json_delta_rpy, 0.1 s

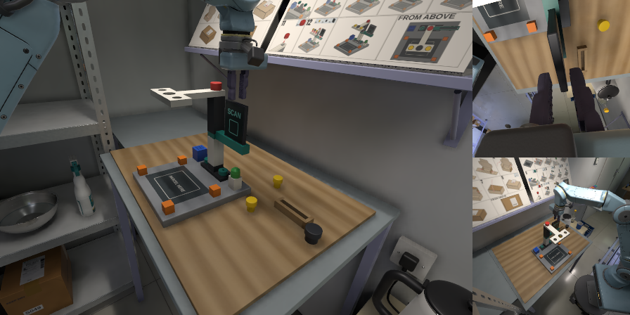R 568 -230 284, 0 0 -100, 77 -64 0, 19. Camera 43 -358 392, 87 19 -44, 24 -97 5

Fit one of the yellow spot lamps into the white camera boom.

{"arm": {"position": {"x": -10.7, "y": -8.7, "z": 7.2}, "rotation": {"roll": 0.3, "pitch": -0.5, "yaw": 0.0}, "grip": 0.52}}
